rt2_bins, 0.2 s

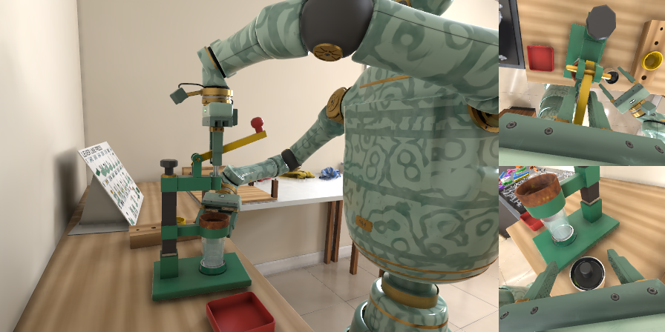R 482 -196 847, 36 75 -56, 90 -44 0, 84. L 490 -79 1061, 0 1 -100, 7 -100 -1, 21. Base. Camera 561 528 1141, -23 -96 -15, -97 23 3

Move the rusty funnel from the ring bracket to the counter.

0 123 147 159 121 130 126 61 128 128 128 128 128 128 255 128 128 128
